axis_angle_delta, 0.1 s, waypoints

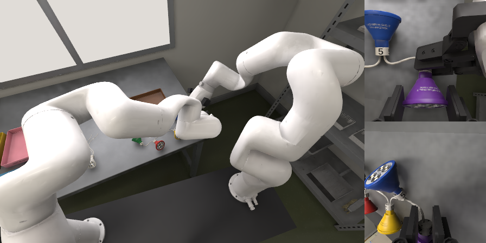R 460 -207 40, -22 56 -80, 6 -81 -59, 16. L 400 -206 52, 66 -5 -75, 32 -88 34, 48. Camera -32 -20 696, 56 -16 -81, -27 -96 0

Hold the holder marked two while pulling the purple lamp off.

right position: 0.7 -0.1 -0.1; rotation: -0.11 -0.54 -0.84 1.4; gripper: 0.0
left position: -2.0 -0.8 0.6; rotation: -0.46 0.23 -0.86 0.6; gripper: 3.9
